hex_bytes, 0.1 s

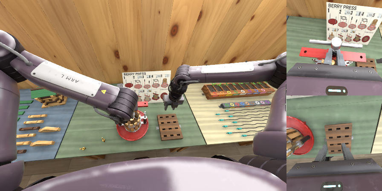R 176 559 332, -1 100 0, 100 1 8, 44. L -88 445 307, -5 71 70, 100 0 7, 11. Base. Camera 779, 0 78 62, 100 0 0

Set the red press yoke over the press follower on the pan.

80080080080080080099F800800800800800800FFF7D07E9800
